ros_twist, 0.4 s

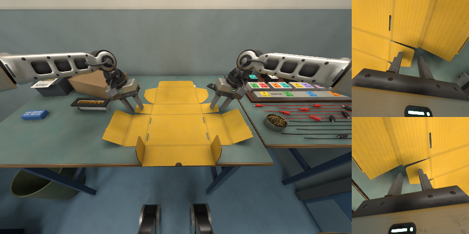R 508 -193 22, 0 25 -97, 0 97 25, 40. L 509 170 22, -1 -26 -97, 0 97 -26, 40. Base. Head -1 47. Camera 120 -1 374, 68 -1 -73, -2 -100 0

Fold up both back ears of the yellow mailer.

right_twist: {linear: {x: -0.001, y: 0.074, z: 0.056}, angular: {x: 0.25, y: 0.00, z: -0.01}}
right_gripper: {position: 0.040}
left_twist: {linear: {x: -0.001, y: -0.073, z: 0.055}, angular: {x: -0.24, y: -0.01, z: -0.01}}
left_gripper: {position: 0.040}
cmd_vel: {linear: {x: 0.000, y: 0.000}, angular: {z: 0.000}}
head: {pan: 0.00, tilt: 0.00}
